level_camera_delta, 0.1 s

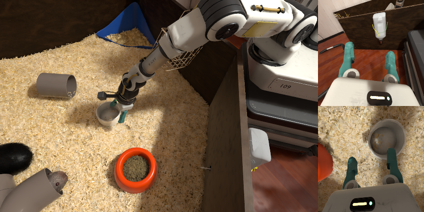R -129 616 407, -39 92 -7, -49 -15 86, 68. L 614 372 131, -99 14 -2, 4 44 90, 72. Camera 742, 5 81 58, 100 -7 0

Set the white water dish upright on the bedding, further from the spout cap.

R527455505500500500504 L500500500
